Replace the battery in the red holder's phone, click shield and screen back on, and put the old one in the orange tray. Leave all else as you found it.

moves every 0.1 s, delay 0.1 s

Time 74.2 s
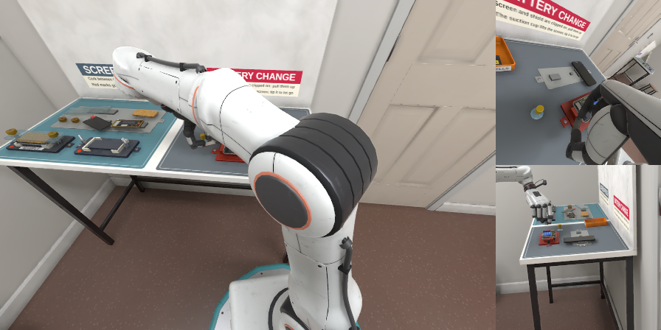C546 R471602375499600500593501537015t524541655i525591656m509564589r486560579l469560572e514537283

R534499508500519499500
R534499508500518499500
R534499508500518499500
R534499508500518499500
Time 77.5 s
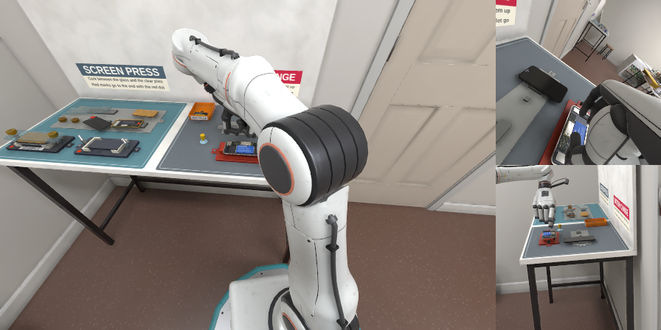C546 R497599381500600500599500486025t523534655i524598656m509562604r486558590l469557581e516539291

Rr500500502l501500502
Rt500497506i500506508m499500507l500500502
Rt500484517i501521519m498507532r500500501l500499502
Rt500469522i506538521m498539562
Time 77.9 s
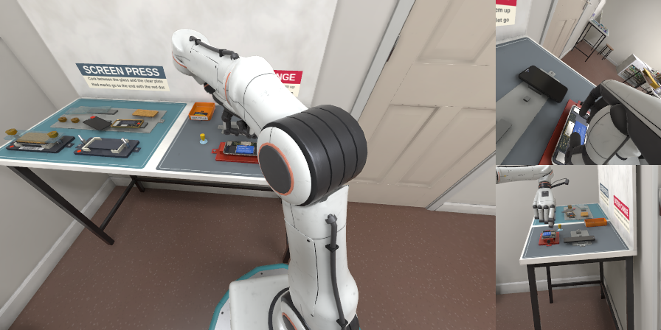C546 R497599381500600500599500486029t523532659i523603662m509561610r486558592l469557583e516539291

Rt501457513i508539510m500575561l501499501
Rt499469503i508521502m502570536r500500501
Rt498484498i505507499m502547509
Rt498494498i503504499m501520500
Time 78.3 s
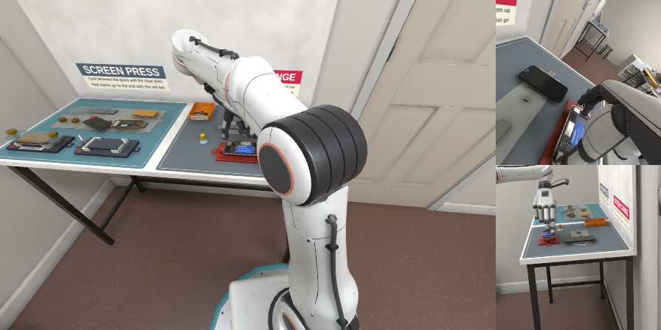C546 R497599381500600500599500486130t523488676i532645678m508635678r486557594l470555584e516539291

Rt499497499i501504499
hold
hold
hold
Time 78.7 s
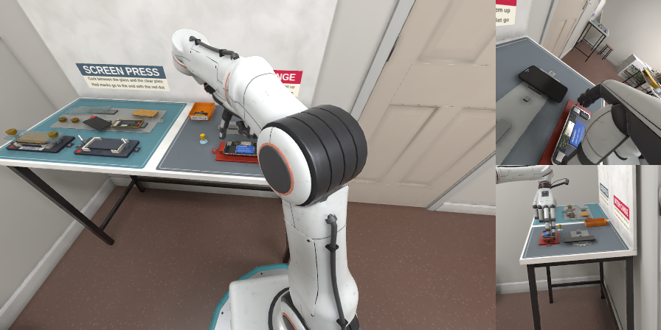C546 R497599381500600500599500486136t522484675i534649677m509649678r486557594l470555585e516539291

R509498506500499499500t500507502i500496501m500498500
R518497514500498499500t500514502i500490501m500492500
R523497519t500517501i500486500m500487500
R525497520500499499500t500513500i500488500m500487500
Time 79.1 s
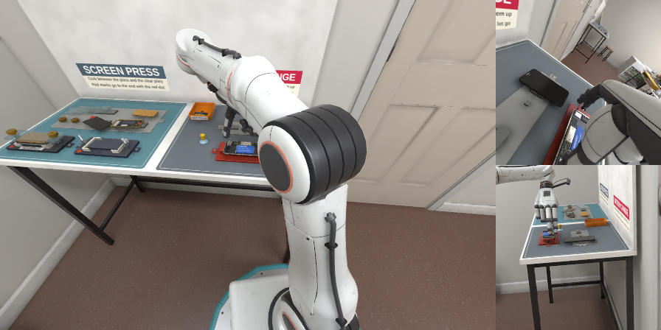C546 R502599385501600499599499488126t522495677i534640678m509643678r486557594l470555585e517540294

R526498520501498499500t500510500i500489500m500487500
R526499520t500512500i500487500m500488500
R526501520t500508500i500488500m500488500
R525503520500500499500t500505500i500495500m500495500
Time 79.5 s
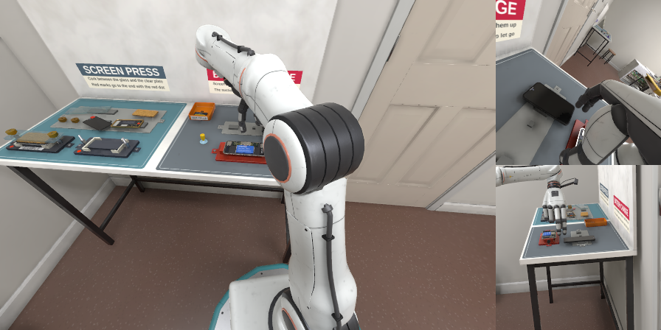C546 R513599394501600499599499490093t522510677i533624678m509626678r486557594l470555585e519541298

R522503517t500503500i500496500m500495500
R517502513t500501500i500499500m500499500
R510500507t500508500i500495500m500496500r500500497l500500498
Rt499500500i500499500m501500500r499500500l501500500
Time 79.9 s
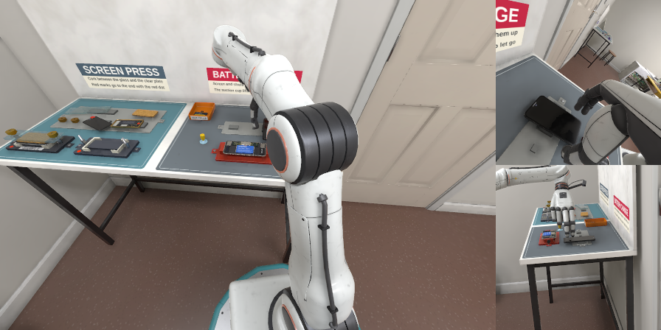C546 R522600401502600499599498490084t522514677i533619678m509621678r486557594l470555584e520543302

Rt500507500i500496500m500496500r500500499l500500499
Rt500498500i500501500m500499500r500500502l500500501
R500501499501500500500t500498500r500500501
R503509498
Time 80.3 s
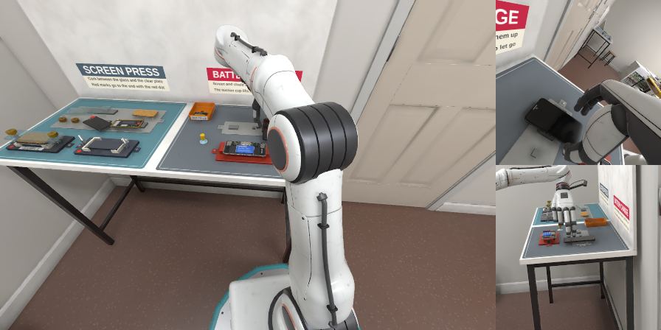C546 R522600401502600499599498490078t522518677i533616678m509618678r486557593l470555584e520543302

R505517498
R504520498
R502517499
R501510499
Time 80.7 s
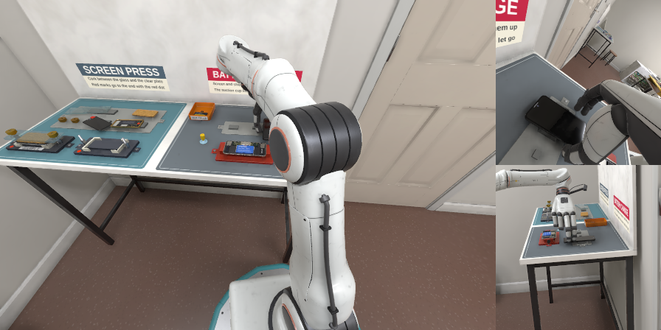C546 R523607401502600500599498490081t521515677i533618678m509618678r486557594l469555584e520542301

hold
hold
R501499499
Rt500503500i500497500m500497500
R501498499t500505500i500495500m500495500
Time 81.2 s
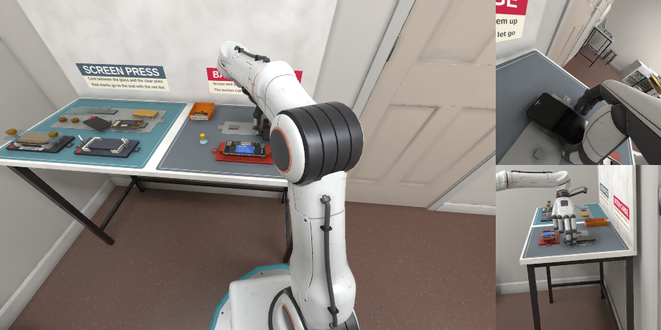C546 R523609401502600500599498490081t521515677i533617678m509618678r486557594l469555584e521542301

Ri500495500
Rt500504500i500495500m500495500
Rt500504500i500495500m500495500
Rt500504500i500495500m500495500
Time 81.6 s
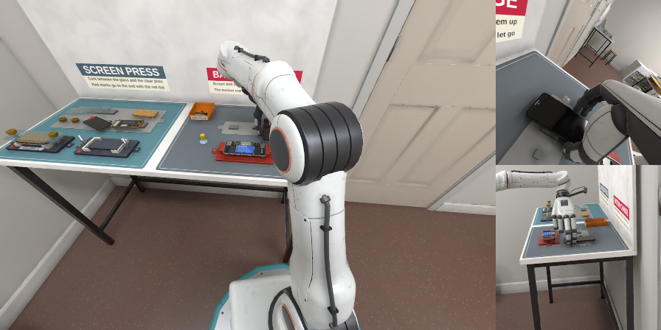C546 R523608401502600500599498490069t521520677i533611678m509611678r486557594l469555584e520542301

Rt500501500i500499500m501500500
Rt500509499i500497499m500497499r500500498l501500499
Rt501518498i499493499m500493498r500500496l501501496
Rt502523497i499490499m499490498r500500496
Ri499490499r500500496l501501496
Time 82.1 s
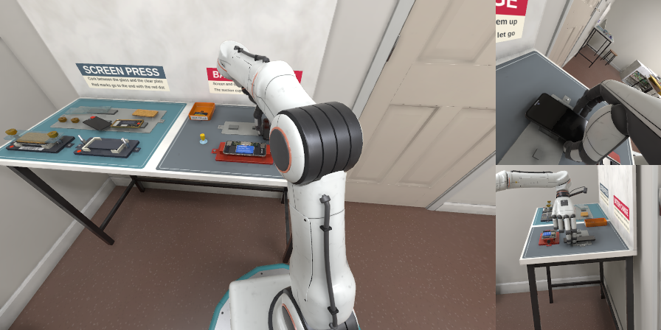C546 R523608401502600500599498490066t521522677i533610678m509610678r486557590l470556581e520542301

Rt501523496i499487498m499488497r500500496l501501497
Rr500501496l501501497
Rr500501496l500501497
Rm500488498r500501496l500501497
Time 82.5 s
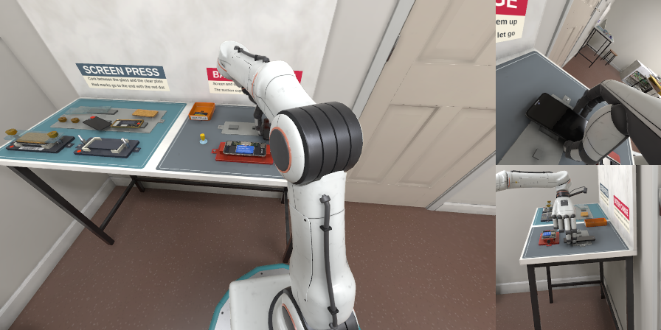C546 R523608401502600500599498490066t521523676i533609678m509610677r486558586l470558577e520542301

hold
Rr500501496l500501497
R500498499
R500492499
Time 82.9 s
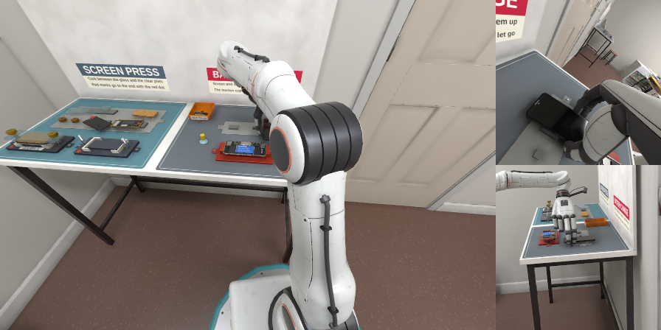C546 R523608401502600500599498490066t521522676i533609678m509610678r486559581l469559573e520542301

R500485499500499500500r499502498l500501499
R499479497500495500500
R498477494500491500500
R496484491500486500500
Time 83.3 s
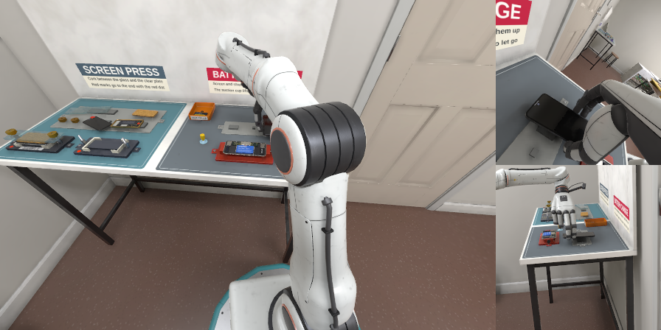C546 R523601400502600500600498497066t521522676i533609678m509610678r486560579l469560573e521541298

R494493490500483500500
R493498489501481500500
R493498488501481500500
R493498487501481500500
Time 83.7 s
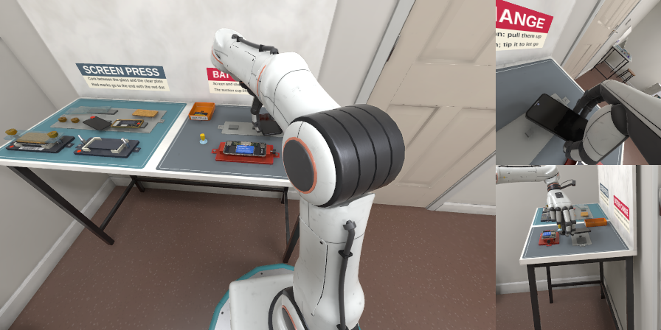C546 R520599396502600500597498524066t521522676i533609678m509610678r486560579l469560572e524536286

R493498488500480500500
R494498488500480500500
R494498488501480501500
R493498488501481501500
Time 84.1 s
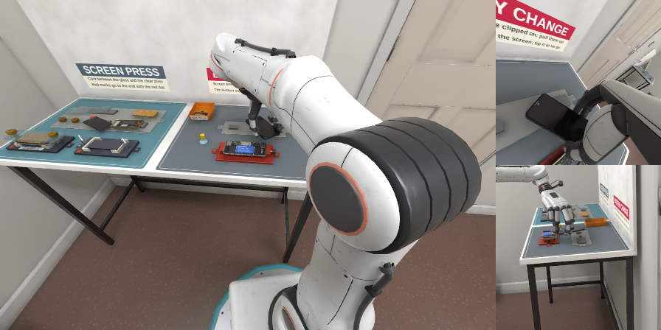C546 R516599391502600501585498552066t521522676i533609678m509610678r486560579l469560572e529533273

R493497489501481500500
R493497489501481500500
R494498488500481501500
R494498488500481501500
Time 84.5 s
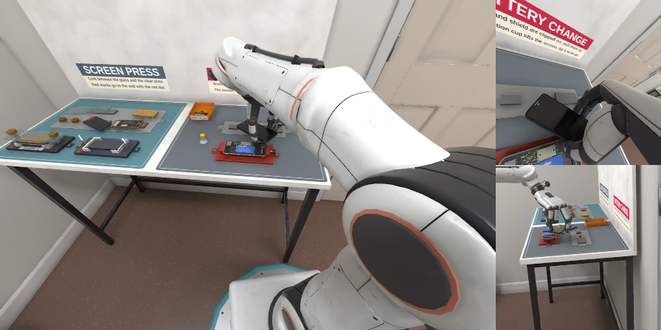C546 R513598386502600502567497574066t521522676i533609678m509610678r486560579l469560572e533533262

R494498489500481501500
R494498489501481500500
R494499489501480500500
R494498488500481501500
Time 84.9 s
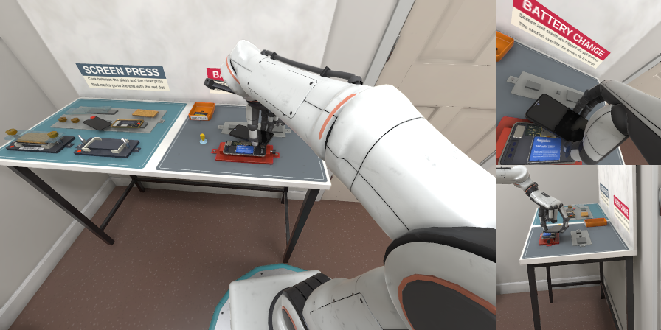C546 R510598382502600502541497591066t521522676i533609678m509610678r486560579l469560572e537533251

R494498489500481501500
R494498490500482501500
R494500490500483501500
R496507493500488501500
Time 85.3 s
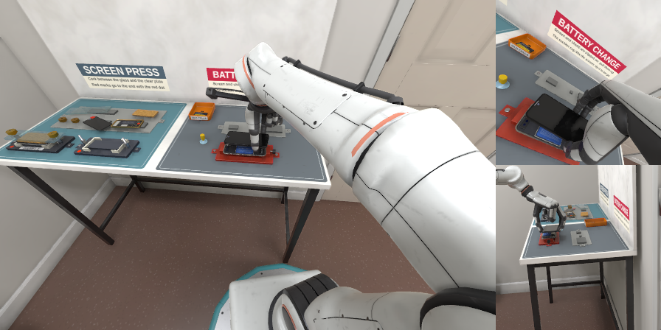C546 R507598377501600502515498599066t521522676i533609678m509610678r486560579l469560572e539535244

R498514496500493501500
R500511498
hold
hold
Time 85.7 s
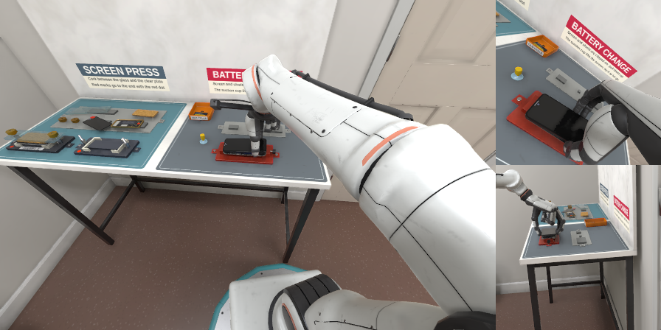C546 R506602376500600502509498600066t521522676i533609678m509610678r486560579l469560572e539535243

hold
R501503500500501502500
R502505500501501503500
R502505499
